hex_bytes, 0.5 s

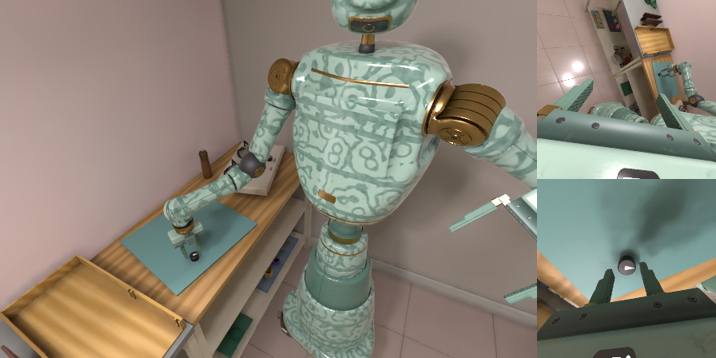R -325 791 667, 0 100 0, 81 0 58, 45. L 323 379 280, -74 67 -1, -39 -41 82, 110. Base. Camera 842, -3 58 81, 100 6 0

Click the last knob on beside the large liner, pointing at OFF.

80A81691080080080097A800800800800800800000800800800
